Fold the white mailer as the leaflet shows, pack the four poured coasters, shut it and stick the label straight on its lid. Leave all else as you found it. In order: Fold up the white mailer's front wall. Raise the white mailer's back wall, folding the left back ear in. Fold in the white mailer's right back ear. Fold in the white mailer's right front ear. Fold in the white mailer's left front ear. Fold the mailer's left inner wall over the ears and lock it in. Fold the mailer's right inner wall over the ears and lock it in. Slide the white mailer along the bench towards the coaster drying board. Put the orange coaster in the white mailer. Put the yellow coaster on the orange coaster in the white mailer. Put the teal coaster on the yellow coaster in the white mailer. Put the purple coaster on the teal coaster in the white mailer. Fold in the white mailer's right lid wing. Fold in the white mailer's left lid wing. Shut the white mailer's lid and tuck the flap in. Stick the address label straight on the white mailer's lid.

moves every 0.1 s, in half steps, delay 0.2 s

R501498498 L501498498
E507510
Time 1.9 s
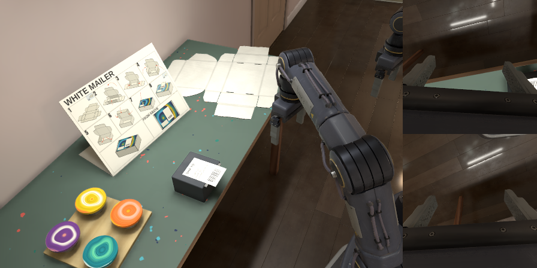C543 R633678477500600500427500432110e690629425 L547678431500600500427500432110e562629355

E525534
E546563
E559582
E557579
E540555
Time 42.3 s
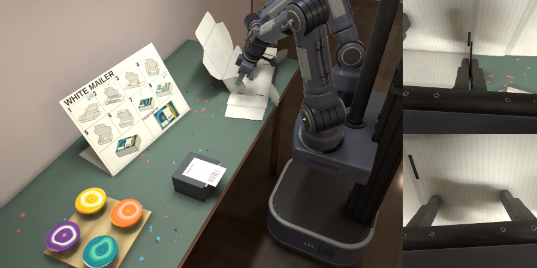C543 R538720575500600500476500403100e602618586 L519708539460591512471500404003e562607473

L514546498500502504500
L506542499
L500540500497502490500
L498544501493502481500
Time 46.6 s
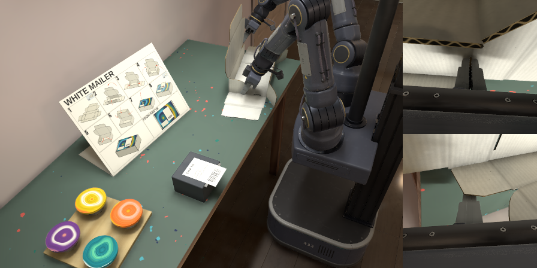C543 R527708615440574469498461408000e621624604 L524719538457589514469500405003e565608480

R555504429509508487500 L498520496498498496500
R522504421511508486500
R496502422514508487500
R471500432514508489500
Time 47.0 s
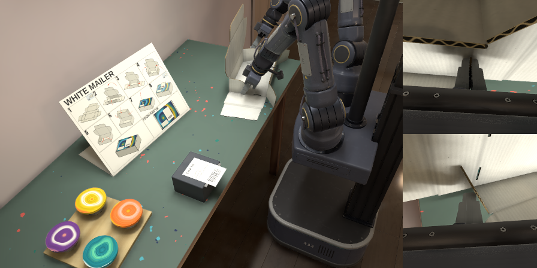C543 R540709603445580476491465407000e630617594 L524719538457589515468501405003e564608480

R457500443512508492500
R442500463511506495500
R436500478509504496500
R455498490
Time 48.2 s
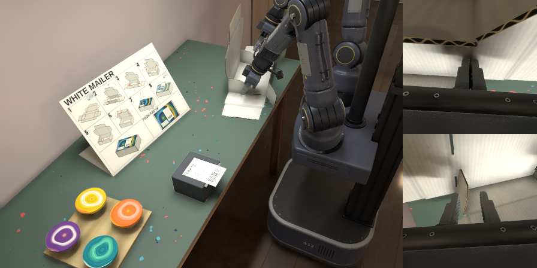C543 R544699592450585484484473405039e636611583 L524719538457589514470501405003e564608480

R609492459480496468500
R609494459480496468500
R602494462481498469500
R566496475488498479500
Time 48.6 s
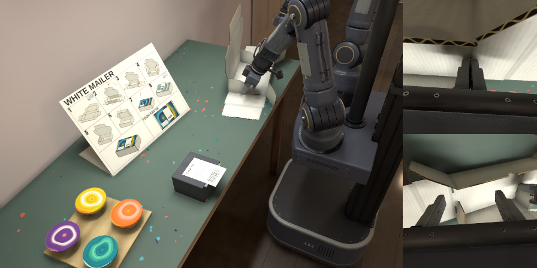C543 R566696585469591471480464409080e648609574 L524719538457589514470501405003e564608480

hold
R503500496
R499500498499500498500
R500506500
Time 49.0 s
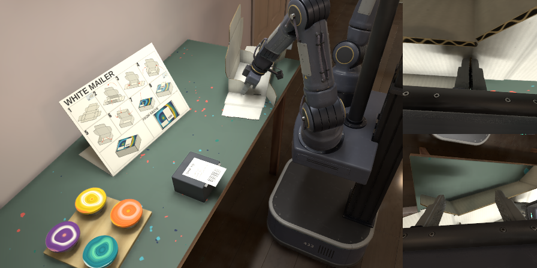C543 R578695580480591464477460411080e652609569 L524719538457589514470501405003e564608480

R495532507500498500500
R485556516500494500500
R466540541501496506500
R446510559503498510490
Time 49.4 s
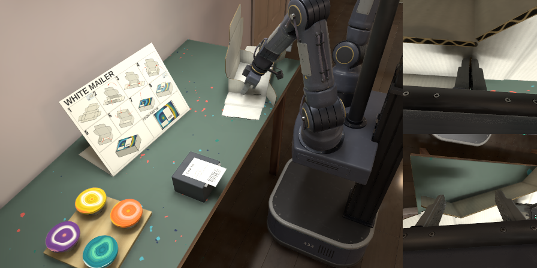C543 R577700581481591463478460411080e651609571 L524719538457589514469501405003e564608480

R424492550503500507500
R408490522
R407490478502500499500
R420494441504500498500
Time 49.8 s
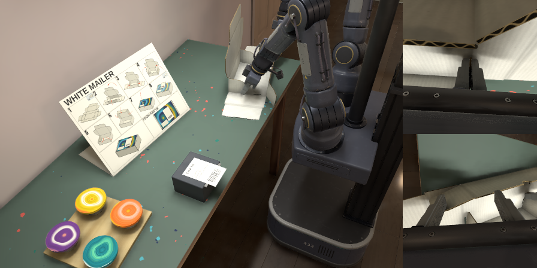C543 R564702591477590464481460411071e640610581 L524719538457589514470501405003e564608480

R453498421
R489502417502502504500
R527506427
R545508436501500502500
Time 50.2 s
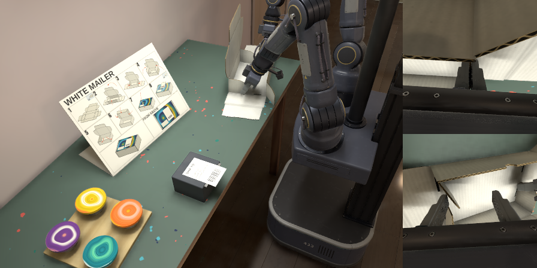C543 R551702579479591466480461410071e630612585 L524719538457589515470501405003e564608480

R534504464
R510502489501500502489
R478500519510502506500
R456502546521504512474
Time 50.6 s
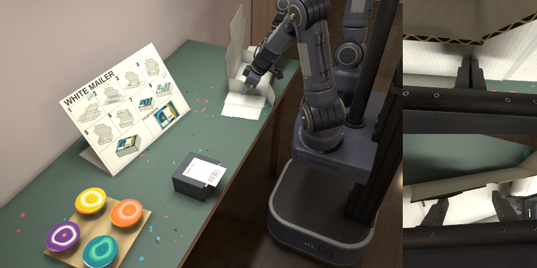C543 R557703569477591467480462410071e637610580 L524719538457589515469500405003e564608480

R462508565530506517500
R481512571533506517472
R495516571535508517500
R495524567533510513500
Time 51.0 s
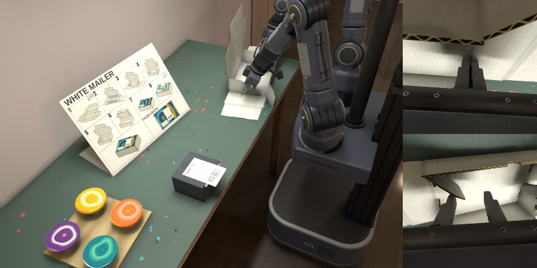C543 R551704579467593483480475405038e636610581 L524719538457589514469501405003e564608480

R473542560530512512500
R454554551528512511500
R461538530519508507500
R484512508508502503500
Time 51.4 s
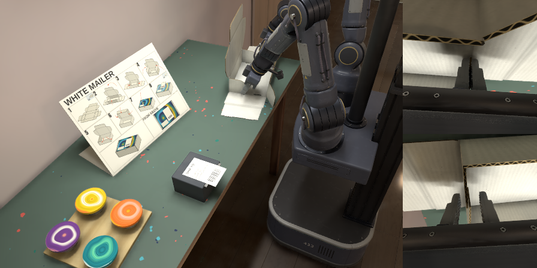C543 R547711593458591506475495403030e635610581 L524719538457589514469501405003e564608480

hold
hold
hold
hold
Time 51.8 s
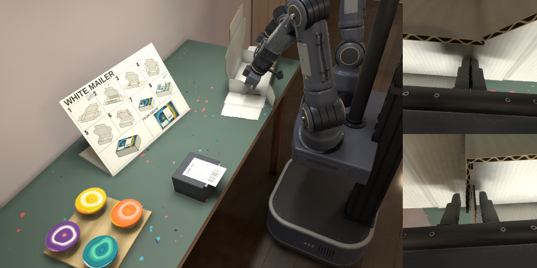C543 R543714595456589512473500404030e628611583 L524719538457589514469501405003e564608480

R500500500
hold
R500500500
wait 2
R505502496500504500500 L496508497494498487500
R510504493500506500470 L496498497491498478500
R508502494 L497488499491500471500
R503500496500502500500 L499482498492500470500
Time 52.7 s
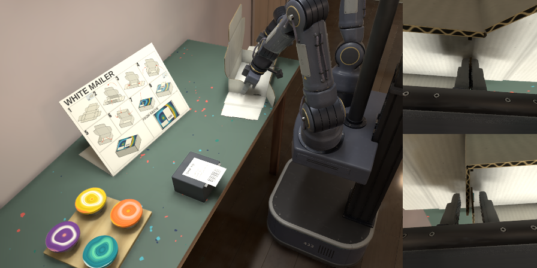C543 R544715595457589513471500404030e628611582 L523718538461591513469500405003e563608480

L500488500496500482500
L500494500
hold
hold
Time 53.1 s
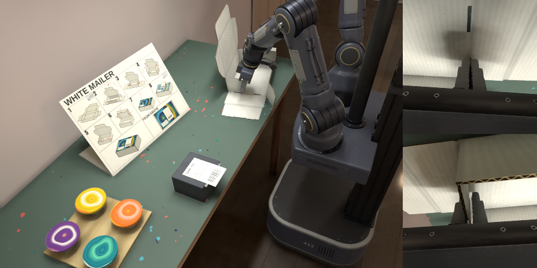C543 R544715595457589514470500405003e628610582 L523716538477597508469500405003e555610475

hold
R497512499 L502504499503500512500
R496522500500500500506 L504510498507500523500
R495534503 L504514500509502527506
R494540505 L505514502508502521500
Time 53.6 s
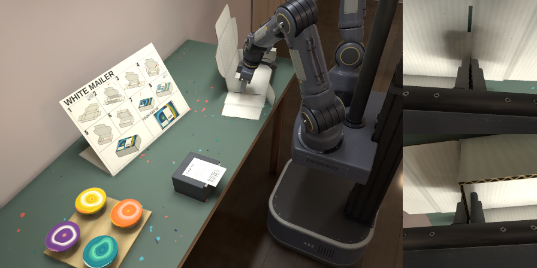C543 R544715595457589513471500404003e628610582 L523716538475596508470500405003e556609476

R496532506
R498522505503504505506e482504504
Re487504504
hold
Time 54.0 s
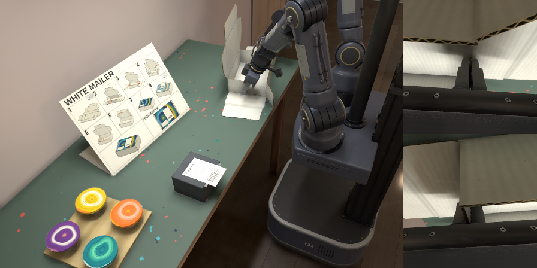C543 R543719595458590512471500404003e624611583 L524718538461591513470500405003e562608479

L501502502500502500500
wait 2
R500518504501502502490 L500500500500500500540
L502496504501500502540
L508484525505498506540
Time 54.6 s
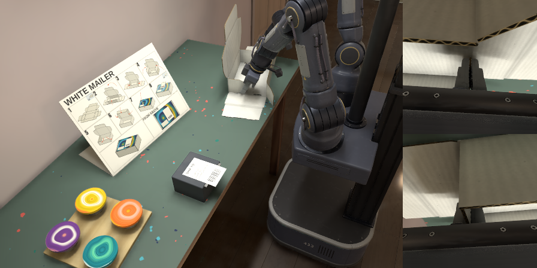C543 R543719595457589513471500404003e624612584 L524718538461591513469500405003e562608479

L513470549510498511540
L511464564517502507539
L497472555520508499500
L482478551520510495500
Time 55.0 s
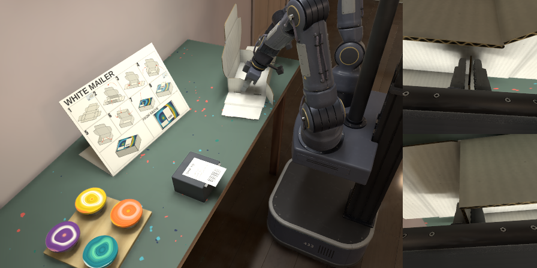C543 R543719595457589513471500404003e624612584 L525715543457589515471502404019e565608480

L470484548518510496500
L459490540514508498500
L457494530512508497500
L472496516
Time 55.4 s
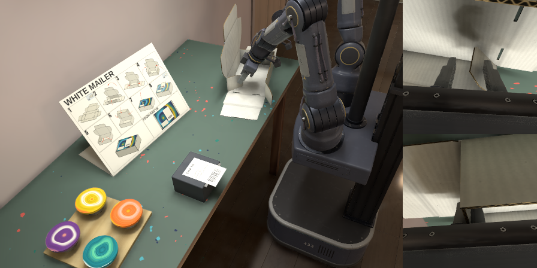C543 R543719595457589513470500405003e624612584 L522710554460587528466515407044e562609480

L495500498501500502500
L530502474493496503500
L558496454485492505500
L560468453487492504500
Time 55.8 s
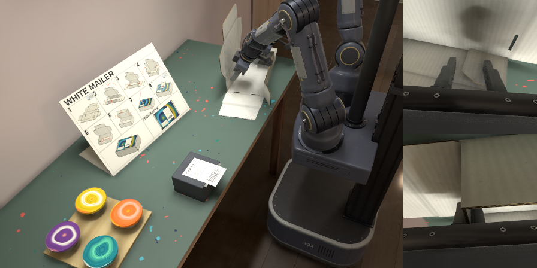C543 R543719595457589514469500405003e624611584 L517710557462586534463519409044e558610480

L550442465492496502500
L552440460492498493500
L562454448489498486486
L570474437485498478500
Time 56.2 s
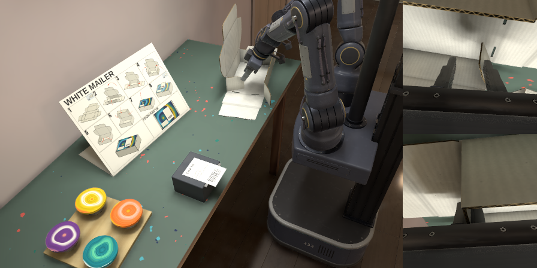C543 R543719595457589514470500405003e624611584 L528704549459588525467511406044e565606472

L572488434484496477477
L575494430482496473500
L576496428482498473490
L576496428482498473500
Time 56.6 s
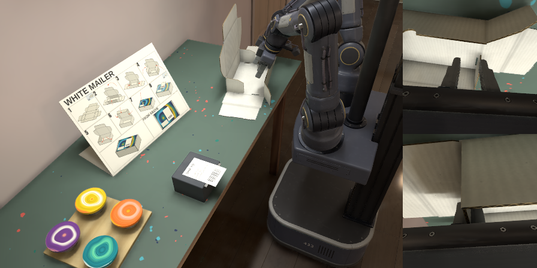C543 R543719595457589514470500405003e624612584 L542697537470594516470507405023e567606458

L571494435483498475500
L545496460488498484500
L517500485
hold
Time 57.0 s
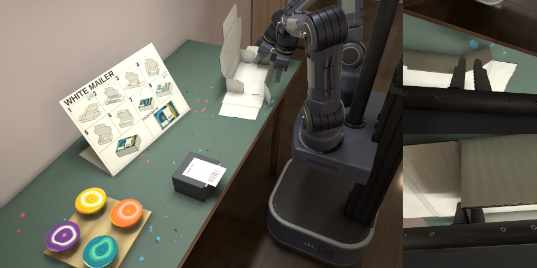C543 R543719595457589514470500405003e624612584 L557696522488599504472501404013e567607448

L500500500
hold
hold
hold
hold
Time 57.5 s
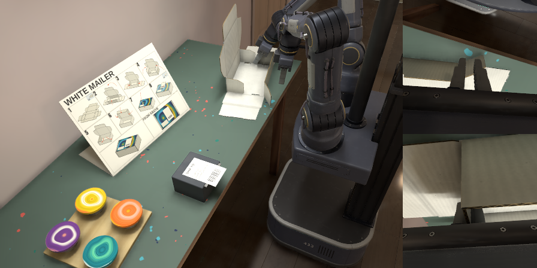C543 R543719595457589514470500405003e624612584 L559696520491600502473499404013e567607447

hold
L492524502500502500488
L486548502
L482560500500504500500
L477554498503504501500
L445532487513504505500
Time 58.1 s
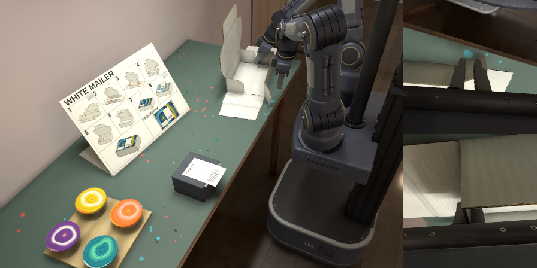C543 R543719595457589514470500405003e624612584 L557702520491600502471499404006e567606450

L413512480526504508500
L407502496529504504500
L422500522523504498500
L438500550515502495500
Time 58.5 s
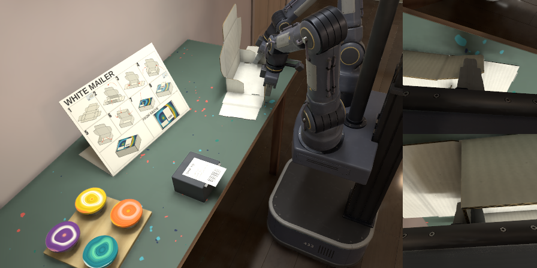C543 R543719595457589514470500405003e624611584 L544708518488598514468510406000e566607447

L454502566508500494500
L482502573501500493500
L506502573497500493500
L527502565495500494500
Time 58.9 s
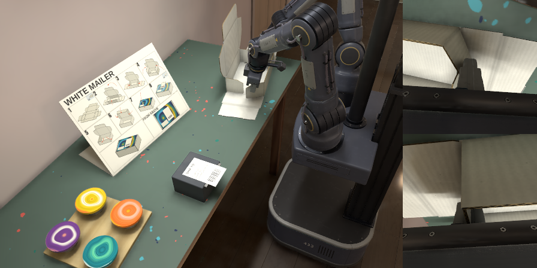C543 R543719595457589514469500405003e624611584 L532709529493597524468520407000e562607454

L542502555492500493500
L556502537493500495500
L560500522494500496500
L542500509496500497500
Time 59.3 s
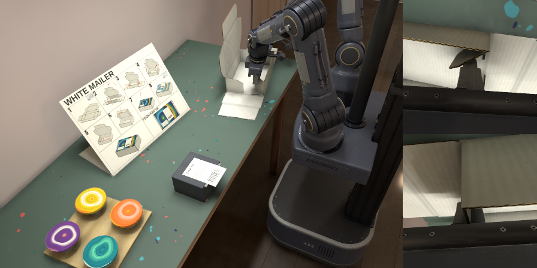C543 R543719595457589514469500405003e624611584 L538709541498598519469517407000e559608468

L510500502
L468500484505500502500
L434498465509500505500
L432498442508500507500
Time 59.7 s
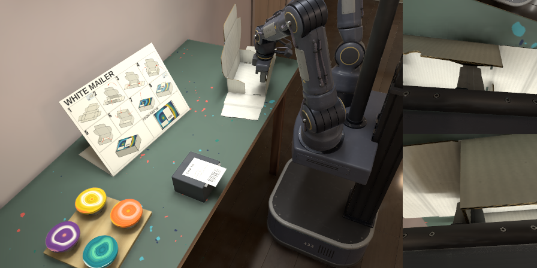C543 R543719595457589513471500404003e624612584 L544709543499599517469516406000e560607471

L445500427505500506531
L450506420499500503500
L450512420492500497540
L450518420486498494540
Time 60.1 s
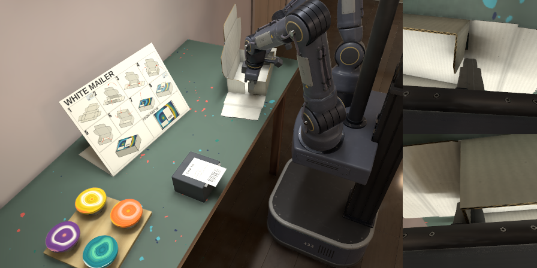C543 R543719595457589513471500404003e624612584 L531709530495597522468519407000e559607460

L447518419485498492540
L447518419485500492527
L453516425486500494500
L471510454489500496500
